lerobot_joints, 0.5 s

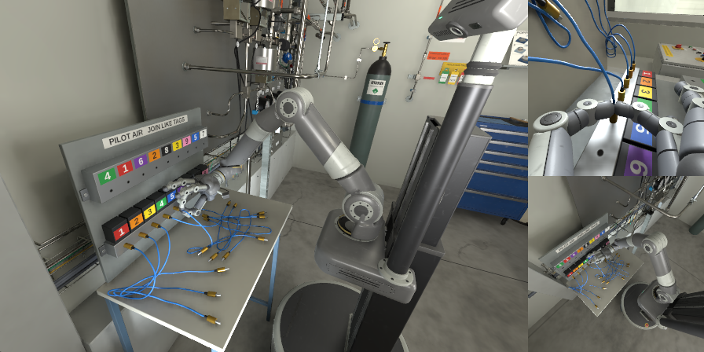R joints 1 39 -3 105 -67 -92 61, 635 227 853, 13 95 -27, -3 28 96, 0, tips 0 -14 160, 30 95 176, 0 7 163, -30 94 176. Torso joints 561. Camera 96 750 1353, 36 -82 -45, -90 -43 6
{"j1.pos": 1.2, "j2.pos": 39.3, "j3.pos": -3.5, "j4.pos": 104.6, "j5.pos": -67.5, "j6.pos": -91.7, "j7.pos": 61.0, "grip.pos": 0, "thumb_x.pos": 0.0, "thumb_y.pos": -14.4, "thumb_z.pos": 159.9, "index_x.pos": 30.3, "index_y.pos": 94.8, "index_z.pos": 175.9, "middle_x.pos": 0.0, "middle_y.pos": 6.5, "middle_z.pos": 162.8, "ring_x.pos": -30.3, "ring_y.pos": 94.2, "ring_z.pos": 175.8, "t1.pos": 561.2}

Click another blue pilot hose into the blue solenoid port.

{"j1.pos": 1.4, "j2.pos": 38.7, "j3.pos": -3.7, "j4.pos": 105.4, "j5.pos": -67.2, "j6.pos": -91.4, "j7.pos": 60.4, "grip.pos": 24, "thumb_x.pos": 0.0, "thumb_y.pos": -33.2, "thumb_z.pos": 159.0, "index_x.pos": 30.3, "index_y.pos": 122.4, "index_z.pos": 158.6, "middle_x.pos": 0.0, "middle_y.pos": 30.8, "middle_z.pos": 159.6, "ring_x.pos": -30.3, "ring_y.pos": 119.2, "ring_z.pos": 160.9, "t1.pos": 561.2}
